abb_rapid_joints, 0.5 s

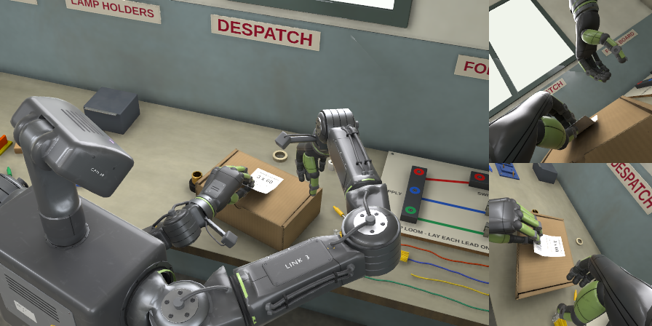R joints 102 37 -97 81 103 -63 -5, 562 -137 165, -11 -11 -99, 65 75 -15, 44, tips 15 17 125, 21 76 125, 4 76 125, -12 77 122, -27 79 109. L joints 20 5 -50 115 -50 -65 53, 517 -2 117, 79 0 -61, -61 1 -79, 0, tips 16 -42 123, 21 -53 125, 4 -53 125, -12 -50 121, -28 -52 109. Torso joints 353. Base. Camera -381 -629 1114, 62 44 -64, 57 -82 0
T_ROB_R: MoveAbsJ [102.2,36.5,-97.5,81.2,102.9,-63.4,-5.4], vmax, fine, tool0;
T_ROB_R: g_MoveTo 43.7;
T_ROB_R: Set_thumb [15.1,17.5,124.5];
T_ROB_R: Set_index [20.7,76.1,125.4];
T_ROB_R: Set_middle [3.9,76.2,124.9];
T_ROB_R: Set_ring [-12.5,77.0,121.5];
T_ROB_R: Set_little [-27.4,79.4,109.4];
T_ROB_L: MoveAbsJ [19.6,5.2,-49.7,114.6,-50.2,-64.5,53.4], vmax, fine, tool0;
T_ROB_L: g_MoveTo 0.0;
T_ROB_L: Set_thumb [15.8,-42.2,123.4];
T_ROB_L: Set_index [21.0,-53.3,124.6];
T_ROB_L: Set_middle [3.8,-53.4,124.7];
T_ROB_L: Set_ring [-12.2,-50.0,120.6];
T_ROB_L: Set_little [-27.7,-51.6,109.3];
Set_torso [352.9];
Set_base [0.0,0.0,0.0];

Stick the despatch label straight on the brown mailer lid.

T_ROB_R: MoveAbsJ [101.7,33.5,-97.4,80.0,101.9,-62.8,-3.4], vmax, fine, tool0;
T_ROB_R: g_MoveTo 43.8;
T_ROB_R: Set_thumb [15.2,17.1,124.4];
T_ROB_R: Set_index [20.8,76.7,125.3];
T_ROB_R: Set_middle [3.8,76.4,124.9];
T_ROB_R: Set_ring [-12.5,76.8,121.5];
T_ROB_L: MoveAbsJ [19.5,5.5,-49.4,114.7,-50.0,-64.4,53.5], vmax, fine, tool0;
T_ROB_L: g_MoveTo 0.6;
T_ROB_L: Set_thumb [16.7,-49.6,120.7];
T_ROB_L: Set_index [20.4,-46.5,121.8];
T_ROB_L: Set_middle [4.1,-49.8,122.8];
T_ROB_L: Set_little [-27.8,-52.0,109.4];
Set_base [0.1,0.2,0.0];
